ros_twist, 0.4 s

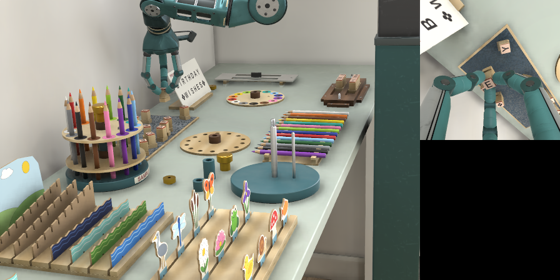R 467 13 92, 1 0 -100, -31 95 0, 15, tips 0 -17 152, 12 7 152, -15 9 153. Base. Camera -179 1640 515, 30 -90 -31, -95 -29 -6

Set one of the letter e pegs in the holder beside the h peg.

twist: {linear: {x: -0.206, y: -0.132, z: 0.005}, angular: {x: 0.19, y: 0.15, z: -0.48}}
gripper: {position: 0.000}
thumb: {thumb_x: 0.000, thumb_y: 0.004, thumb_z: -0.002}
index: {index_x: 0.002, index_y: -0.001, index_z: 0.002}
middle: {middle_x: 0.000, middle_y: 0.000, middle_z: -0.001}
cmd_vel: {linear: {x: 0.000, y: 0.000}, angular: {z: 0.000}}
